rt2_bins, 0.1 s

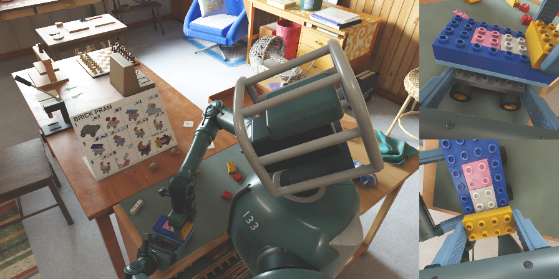R 314 -205 107, 1 0 -100, -35 -94 0, 63. L 368 -193 39, -31 -85 -43, -94 34 1, 95. Base. Camera 169 450 1055, 6 -77 -64, -100 -7 -1

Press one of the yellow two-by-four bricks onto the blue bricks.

0 128 128 128 128 128 128 84 128 128 128 128 128 128 63 128 128 128
